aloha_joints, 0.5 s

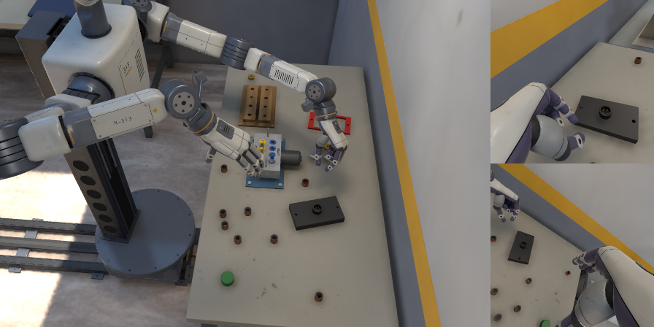R joints -8 122 26 116 102 -60 42, 493 -320 369, -1 0 -100, 100 0 -1, 96, tips 15 -12 123, 21 106 124, 4 106 125, -13 107 122, -28 104 102. L joints 73 0 -58 39 78 -57 5, 721 -87 128, -23 -38 -89, -87 50 1, 6, tips 15 -32 124, 16 -63 125, 6 -43 74, -10 -40 66, -21 -39 59. Torso joints 722. Base. Camera 626 -946 1144, -11 63 -77, 99 17 0
[1.275, 0.003, -1.020, 0.680, 1.365, -0.991, 0.095, 0.07, 0.015, -0.032, 0.124, 0.016, -0.063, 0.125, 0.006, -0.043, 0.074, -0.010, -0.040, 0.066, -0.021, -0.039, 0.059, -0.137, 2.134, 0.459, 2.021, 1.783, -1.053, 0.731, 1.00, 0.015, -0.012, 0.123, 0.021, 0.106, 0.124, 0.004, 0.106, 0.125, -0.013, 0.107, 0.122, -0.028, 0.104, 0.102, 0.722, 0.000, 0.000, 0.000]

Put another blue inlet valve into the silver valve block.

[1.272, 0.010, -1.023, 0.699, 1.360, -0.990, 0.107, 0.06, 0.016, -0.031, 0.124, 0.016, -0.062, 0.125, 0.006, -0.043, 0.074, -0.010, -0.040, 0.066, -0.021, -0.040, 0.059, -0.130, 2.130, 0.457, 2.026, 1.781, -1.056, 0.733, 1.00, 0.015, -0.012, 0.123, 0.021, 0.106, 0.124, 0.004, 0.106, 0.125, -0.013, 0.107, 0.122, -0.028, 0.104, 0.102, 0.722, -0.003, 0.000, 0.001]
